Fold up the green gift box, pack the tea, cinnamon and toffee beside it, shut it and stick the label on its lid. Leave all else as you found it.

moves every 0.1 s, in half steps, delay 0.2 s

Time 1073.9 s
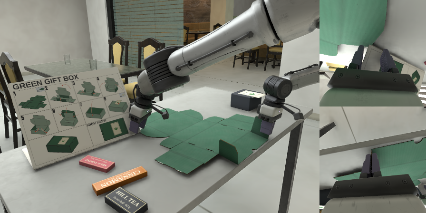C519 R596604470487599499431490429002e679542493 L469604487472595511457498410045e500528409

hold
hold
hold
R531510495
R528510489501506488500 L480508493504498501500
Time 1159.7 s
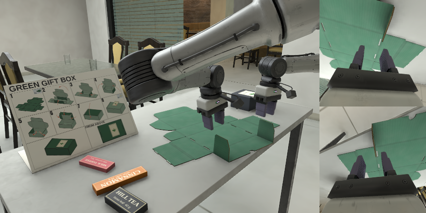C519 R595587475494600496416492446042e677537496 L542586452514599509417516446042e488525384

R463502597 L418506544495500506500
R464508596 L420514545498500506500
R467516595 L424524546499500504500
R472534591 L431536543
R479548586500500503500 L438546541501500498500
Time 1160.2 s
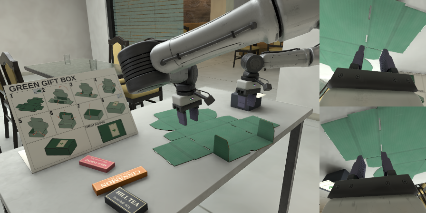C519 R584587503494600496416492446042e668532499 L518588465507600505416509446042e487522389

R483552574499500504500e457502491 L447550535
R488548561499500504500 L457544531502500497500
R494530535 L476526519
R499514512
hold
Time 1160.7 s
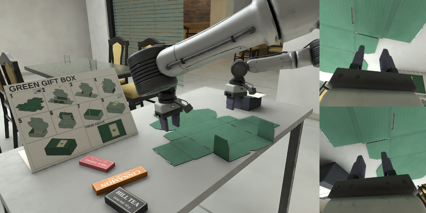C519 R579597522492600494416490446042e656532497 L504597474508600505416509446042e492526396

hold
R501532496502502497500 L500532500499502504500e509508512
R504560491505504494500 L497560500497504508500e519520521
R505560489 L501560498
R504536495 L501536498
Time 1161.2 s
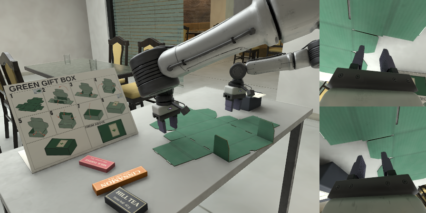C519 R579601525492600495416491446042e655533496 L502601476508600506416510446042e493527397

R499514502
L498506503
L498506503500500500500
hold
hold
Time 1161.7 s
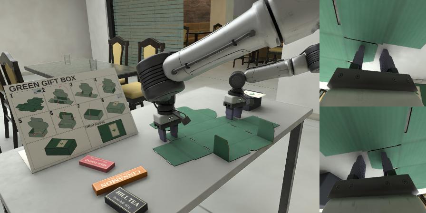C519 R580609523495600497415494447042e652537493 L502609476505600503415506447042e496530400

R490502497 L505502506
R482500494 L512500511
R477500491 L518498516
R483500490 L516500512
R489500492 L512500507
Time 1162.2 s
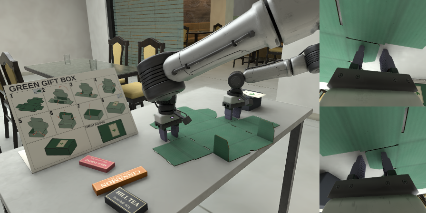C519 R578609523495600497415494447042e651537493 L503609476505600503415506447042e496530400

R489500492 L509498504
R489492492 L509492504
R489482492 L511482505
R486470492 L514470508
R483462490 L516462512
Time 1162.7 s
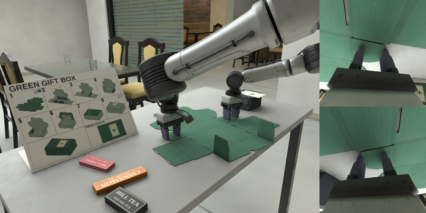C519 R576609522495600497415495447043e649537492 L505609478505600503415505447042e497530402

R476456485496500505500 L524456515504500495500
R470456480495500506500 L530456520505500494500
R462458474494500508500 L539458524506502492500
R454464471495500511500e484488501 L544464528507502490500e501488513
R446474465493498512500e478492496 L553474532507500488500
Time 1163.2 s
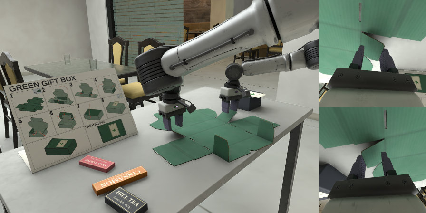C519 R573598520494600497415493448043e651534495 L508598480505600504416507447042e495527401

R443488463492498514500 L557486534508500486500
R441502462490500517500 L558502535511500485500
R446516465489500519500 L555516533513500482500
R453532470489500519500 L552530531513502479500
R460544473490500517500 L545544526513500482500
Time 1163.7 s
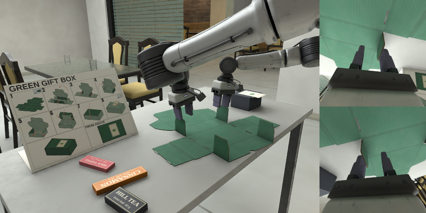C519 R560591512485598491416482448042e645531494 L520591488514599509417517447042e496525405

R471558481491500516500 L533560519511500486500
R487568491493500512500 L516570509507500488500
R493558492495500511500 L512558504
R495540496 L504538501504500495500
R499522502 L497522500
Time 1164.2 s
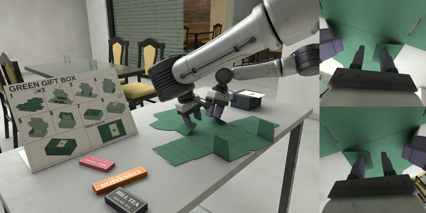C519 R551602506472595483420467450042e639538487 L530602493528594517420533450042e503533408

R503502502501500498500 L500506497502500501500
R509462504505500494500 L509478487497500508500
R519424511509500487500e523462539 L522456474492500514500e475468494
R534410528513500479500 L541452458487500521500
R546424539515500476500 L548466448485500524500
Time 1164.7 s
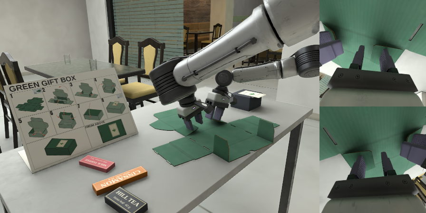C519 R552603507473595483419468450042e639539486 L530604492527595517419532450042e504535408

R536456529510500483500 L537484460488500516500
R517484510
hold
L497498500500500500500
hold
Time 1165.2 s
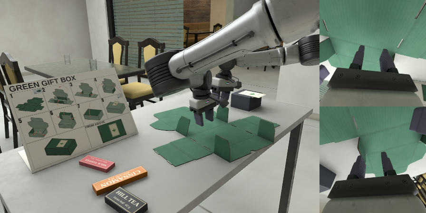C519 R560587513486599492416484448042e644530494 L539596483513599509416516448042e500530407

hold
hold
hold
hold
R504502501504474498540 L514506495500532503540
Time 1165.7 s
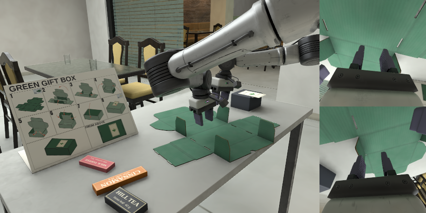C519 R559587513486599492416484448042e643530494 L539596483513599509416516448042e500530407

R508502503507450498540 L527508487501566508540
R509502504507438498540 L533510485503582510540
R508502506506438499540 L532508487501584508540e506488522
R508502506506438499537 L531510485501584508540e508486523
R508500506507438498500 L531508485501582508536e509488522
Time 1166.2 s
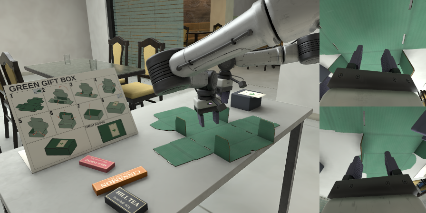C519 R561588513490599492438488422062e643528495 L544598481511599505401511489054e501529409

R509500504507438498500 L532510484501582508500e510492520
R509502504507438498500 L531510485503582510500e510492520
R509502504507438498500 L529512487503582510500e512492521
R508502506507438498500 L529516487501578508500e513492522
R509502504506438499500 L523534489501558506500e518508516
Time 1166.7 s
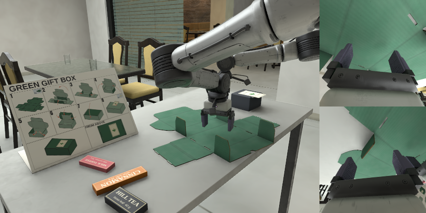C519 R563588515495600494483493402094e642526496 L551600477505600500416504553094e503526415

R508502506506438499500 L514550495500536503500e520520510
R508502506508438499500 L505554496499516502500
R506502505508442499500 L501540498
R505500504503462500500 L500520500
hold
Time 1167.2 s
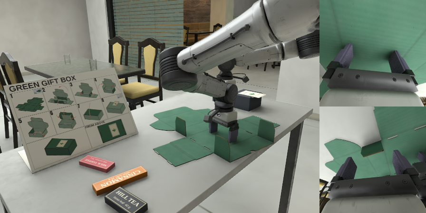C519 R565588516499600499543500410094e642524497 L556609476500600500447500585094e508529418

R503500500500498500500
hold
hold
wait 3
R504498501
hold
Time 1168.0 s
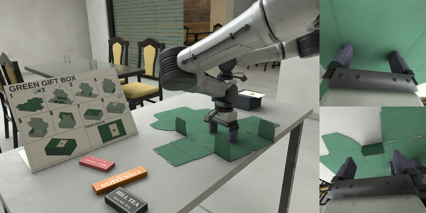C519 R565588516499600500553500415094e643523497 L556609476500600500447500585094e508529419

hold
hold
R502530501e490506493
R502560501
R503572500
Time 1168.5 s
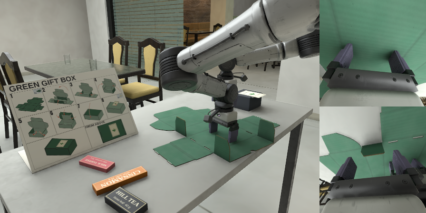C519 R565588516499600500553500415094e643523498 L556609476500600500447500585094e508529419

R506558499
R509534492
R513516485
R513502485
R512496487
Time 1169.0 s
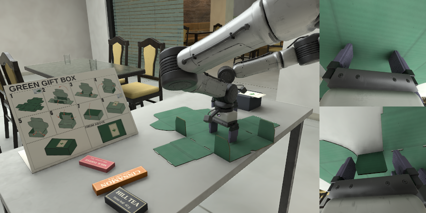C519 R566602515499600500553500415094e640529493 L556609476500600500447500585094e508529419

R513486482
R517480477
R520474470
R524472463
R529474457492498494500
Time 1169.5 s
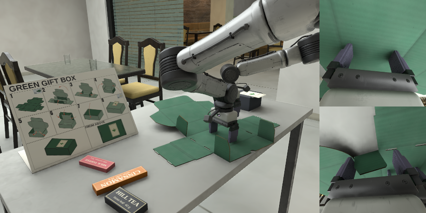C519 R568598512498600501553502415094e645529496 L556609476500600500448500585094e508529418

R532476454487498491500
R532482449481498489500
R537492446478500486500e514498505
R539502444476500485500
R539510444479500485500
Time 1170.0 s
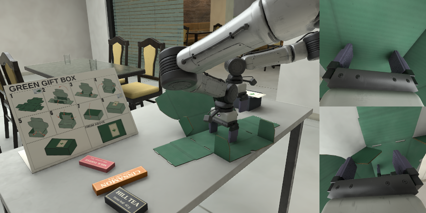C519 R573590504502600495553495416094e652526499 L556609476500600500448500585094e508529418

R540518442481500486500
R537522446481500489500
R527522463484498491500
hold
hold
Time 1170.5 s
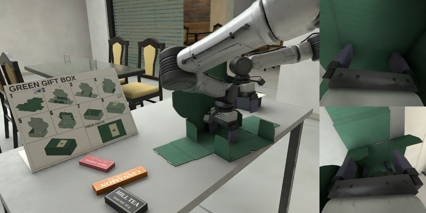C519 R580589493509598485552482417094e656527500 L556609476500600500448500585094e508529419

hold
L508476489
L519438474
L545436449
L568466428
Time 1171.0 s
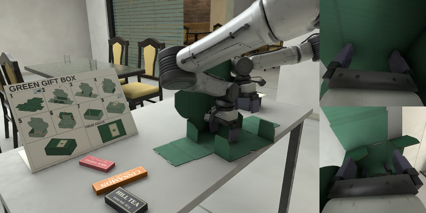C519 R581589492510598483553480417094e657527500 L557606474500600500447500585094e508528418

L583490414e505514496
L586496414e513522499
L584500413e520528503
L584502413
L586502417500498500500
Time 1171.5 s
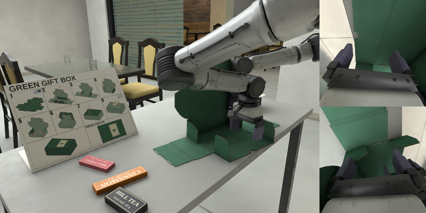C519 R581589492510598483553480417094e657527500 L575599456500600500447500585094e506528417

L590502425
L599502463
L600502506
L579500541
L549500548
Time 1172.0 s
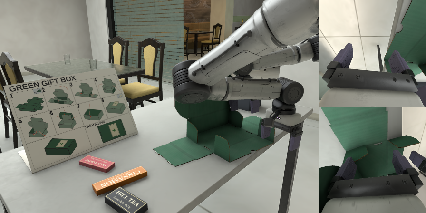C519 R581589492510598483553480417094e657527500 L598599441500600501446499584094e517539420

L515494541e521486525
L496486529
L481476529
L474470538
L467474548503500502500
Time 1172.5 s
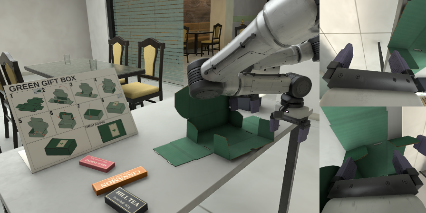C519 R581589492510598483553480417094e657527500 L606596450500600500447500585094e528539428

L463482554508500506500
L461496556512498507500
L466506547512498507500
L497504490502500501500
L531502434489500495500
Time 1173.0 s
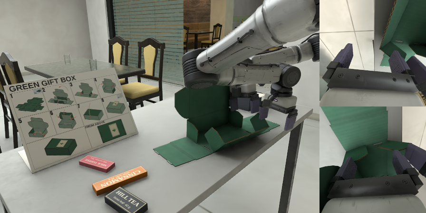C519 R581589492510598483553480417094e657527500 L600590461497600506447494585094e525532431

L543526408486500492500
L536556414488500493500e515544476
L520580443
L506584472
L493556500
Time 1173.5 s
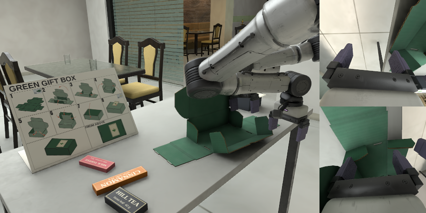C519 R581589492510598483553480417094e657527500 L605597448500600501447499585094e527538428

L487516515
L484480525505498504500
L481464529510498507500
L480460535512500507500
L476466537512500507500
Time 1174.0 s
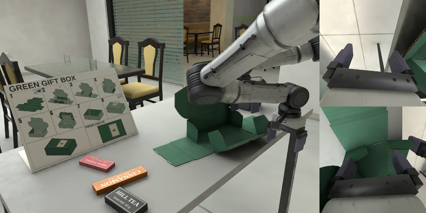C519 R581589491509598483553481417094e657527500 L603604449499600503447497584094e527542425

L476476539516500509500
L476484539519500511500
L477490538519500511500
R508518493496500495500 L480492535514500511500
R506522495504500501500 L485496524508500506500e497484510
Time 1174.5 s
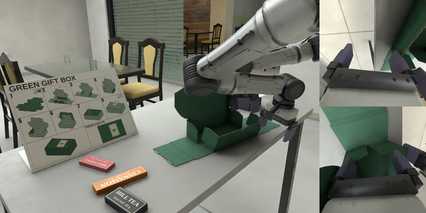C519 R581589492510598483553480417094e657527500 L597598458491598516447482583094e525536428

R504528498514500508500 L492496514
R502530501519502511500 L493496510
R499528504519502511500 L493498510
R501524506511500505500 L494500508
R504520501503500500500
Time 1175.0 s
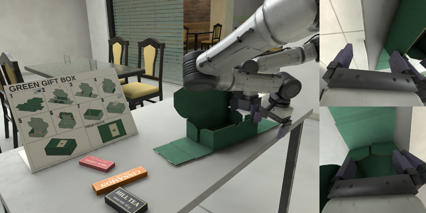C519 R581591492502600495553494416094e659528500 L595597463487597520448476582094e524533430

hold
hold
R504520498498500499475 L485458484500500500484
L466426465497500498500
L433438456495500496500
L409474458494500495500
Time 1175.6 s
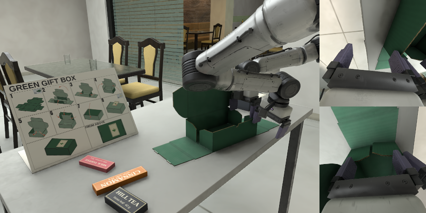C519 R580591493499600500553501415094e660528500 L594597463488597520448477582094e523532429

R504518501501500498500 L395494460492500497500
R502518504 L390498464494500498500e414462424
L389500465494500498500
L388500467495498496500
L390500467494498495500
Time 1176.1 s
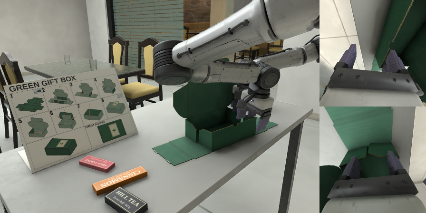C519 R581591492500600498553499415070e660528500 L574586454491598516447482583078e502523415

L390500467494500495500
L391500469494500498500
L389502468494500498500e460458416
L391504469495500496500
L391508472495498496500
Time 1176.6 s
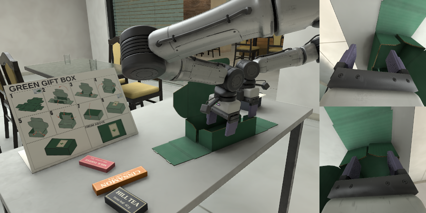C519 R581592492501600498553498415069e660528500 L543586444494599510447488584078e485514391

L391522479494498498500
L392534488494500498500
L396542493495500496500
L398546494495500496500
L398548494494500498500
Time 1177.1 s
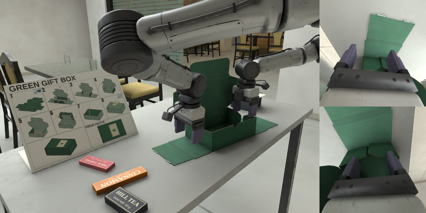C519 R581592492501600498553498415069e660528500 L514591438497600505446494584078e479507373

L402548495494500498500e502508504
L425552497e503510512
L456556500
L483548500
L496530499
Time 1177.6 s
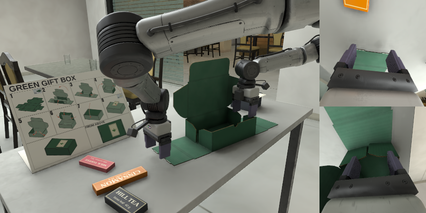C519 R581592492501600498553498415069e660528500 L490603436500600501446499584078e480508371

L499512502
hold
hold
R500518507505500504513 L505502504502494501500
R500520507 L508500506502488501500
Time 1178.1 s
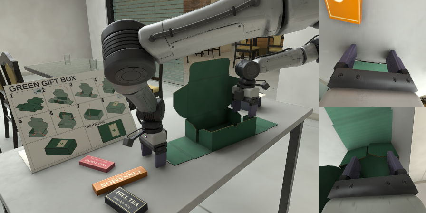C519 R581592492501600498553498415069e660528500 L488610436500600500446500584078e481512373

L514500508503488500500
L514500508502488501500
L511500505
L506500505500496500500
L505498504498498496500
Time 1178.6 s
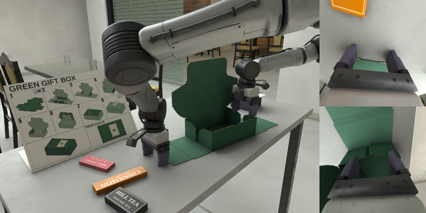C519 R581591492499600499553500415080e660528500 L490610437500600500440499580078e481512374

L505496504496498495500
L504494505495498494500
L505494506493502492500
L504496508495518494500
L503496510498534499500
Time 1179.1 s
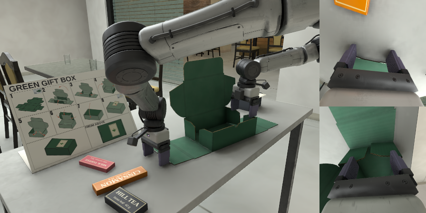C519 R580591492498600501553502415082e661528500 L490609437502600497438503579078e481512375

L501492508509530504500
L504486505518514506500
L517474510522494487500
L529466514523484462500
L542460521529488444500
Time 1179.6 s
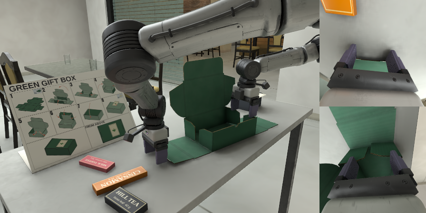C519 R580591492498600502553502415082e661528500 L490608438500600500453500588078e481511374

L550462530537496440500
L558476535539500440500
L562498538535500446500e512540491
L550522530517500473500e511532516
L537532524500500503500
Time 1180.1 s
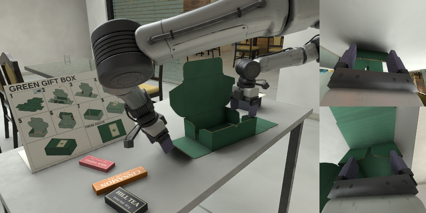C519 R580591492498600502553503415082e661528500 L497599443541588526446500584078e480513363

L536504522490500517500
L533464519486498522500
L532444524477488525500
L537448530469476529500
L537452534465454524500
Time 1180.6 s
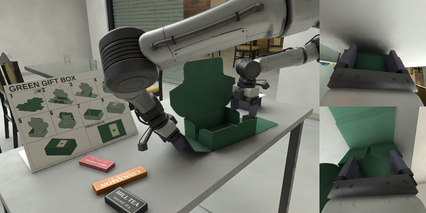C519 R580591492498600501553502415082e661528500 L507601449545585528446500584078e481513369

L534458535464432518500
L531466533466416512500
L533470526471404509500e510486554
L541482525476396502500e512496551
L553500526482394494500e515514543
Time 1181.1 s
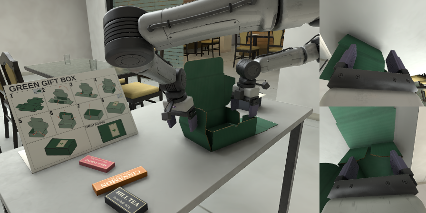C519 R580591492498600501553502415082e661528500 L515587456517598512415509553078e481505383

L557520527488396489500e518532536
L553538526492410487500e521538533
L541550522493430490500
L525552513492456497500
L514542508494476505500
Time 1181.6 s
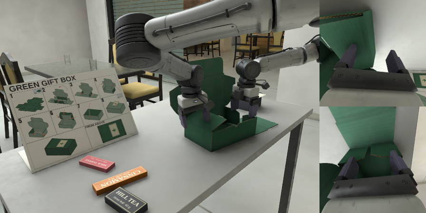C519 R580591492498600501553502415082e661528500 L526588462513599509405515473078e485509394

R506526502498500496500 L506526502
hold
hold
hold
R506526502498500496493 L494512498491500513460
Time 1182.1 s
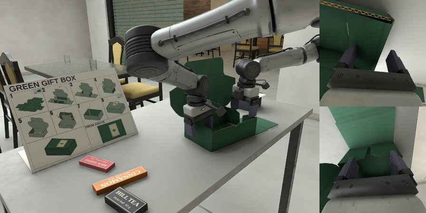C519 R580591492498600501553502415082e661528500 L531597464512599508417514447078e488515398

L490522497484502525460
L486530495483502530460
L487532491484500525500
L489526492489500519460
L494518495492502511460
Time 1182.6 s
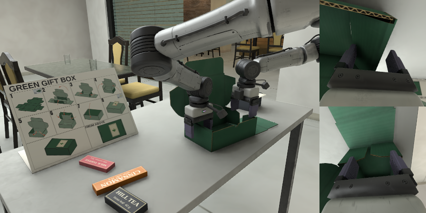C519 R580591492499600501553502415082e660528500 L530600464499600500415499447073e491515404

L495512496496500505460
L497506498499500502461
hold
hold
L494500495
